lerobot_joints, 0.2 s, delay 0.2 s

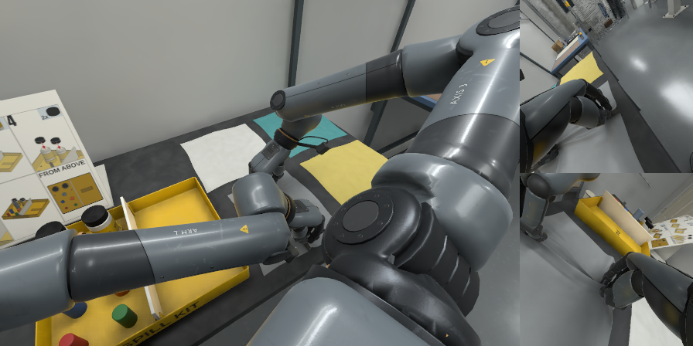R joints 46 115 -72 114 147 -49 -90, 388 -415 15, 3 -1 -100, 30 96 0, 0, tips 20 45 119, 25 60 123, 6 47 124, -13 50 121. L joints 94 -4 -90 96 74 -37 18, 224 -342 23, 0 0 -100, 29 96 0, 0, tips 18 -54 120, 25 -67 124, 6 -54 124, -14 -58 121. Torso joints 616. Base. Head -49 45. Camera 103 -61 524, 47 -53 -70, -75 -66 0
{"right_j1.pos": 45.6, "right_j2.pos": 114.5, "right_j3.pos": -72.2, "right_j4.pos": 114.0, "right_j5.pos": 147.1, "right_j6.pos": -48.9, "right_j7.pos": -90.3, "right_grip.pos": 0, "right_thumb_x.pos": 19.7, "right_thumb_y.pos": 45.2, "right_thumb_z.pos": 119.3, "right_index_x.pos": 24.8, "right_index_y.pos": 60.5, "right_index_z.pos": 122.9, "right_middle_x.pos": 5.6, "right_middle_y.pos": 47.3, "right_middle_z.pos": 123.9, "right_ring_x.pos": -12.8, "right_ring_y.pos": 49.6, "right_ring_z.pos": 121.3, "left_j1.pos": 93.5, "left_j2.pos": -4.2, "left_j3.pos": -90.0, "left_j4.pos": 95.7, "left_j5.pos": 74.2, "left_j6.pos": -37.0, "left_j7.pos": 17.8, "left_grip.pos": 0, "left_thumb_x.pos": 17.8, "left_thumb_y.pos": -54.0, "left_thumb_z.pos": 119.8, "left_index_x.pos": 25.3, "left_index_y.pos": -66.6, "left_index_z.pos": 124.0, "left_middle_x.pos": 5.6, "left_middle_y.pos": -54.4, "left_middle_z.pos": 123.6, "left_ring_x.pos": -13.6, "left_ring_y.pos": -58.1, "left_ring_z.pos": 121.3, "t1.pos": 616.4, "forward.pos": 0.0, "left.pos": 0.0, "turn_left.pos": 0.0, "pan.pos": -48.8, "tilt.pos": 44.7}

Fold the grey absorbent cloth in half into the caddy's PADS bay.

{"right_j1.pos": 46.0, "right_j2.pos": 115.6, "right_j3.pos": -71.7, "right_j4.pos": 114.7, "right_j5.pos": 147.3, "right_j6.pos": -49.6, "right_j7.pos": -89.7, "right_grip.pos": 0, "right_thumb_x.pos": 21.7, "right_thumb_y.pos": 68.8, "right_thumb_z.pos": 106.3, "right_index_x.pos": 23.8, "right_index_y.pos": 46.5, "right_index_z.pos": 117.6, "right_middle_x.pos": 5.6, "right_middle_y.pos": 36.3, "right_middle_z.pos": 117.9, "right_ring_x.pos": -13.2, "right_ring_y.pos": 50.4, "right_ring_z.pos": 121.4, "left_j1.pos": 93.7, "left_j2.pos": -4.1, "left_j3.pos": -89.7, "left_j4.pos": 95.8, "left_j5.pos": 74.4, "left_j6.pos": -37.2, "left_j7.pos": 17.8, "left_grip.pos": 0, "left_thumb_x.pos": 19.9, "left_thumb_y.pos": -68.9, "left_thumb_z.pos": 111.9, "left_index_x.pos": 24.3, "left_index_y.pos": -55.7, "left_index_z.pos": 120.9, "left_middle_x.pos": 5.6, "left_middle_y.pos": -49.3, "left_middle_z.pos": 121.3, "left_ring_x.pos": -13.6, "left_ring_y.pos": -58.2, "left_ring_z.pos": 121.3, "t1.pos": 616.3, "forward.pos": 0.0, "left.pos": 0.0, "turn_left.pos": 0.0, "pan.pos": -48.7, "tilt.pos": 44.7}
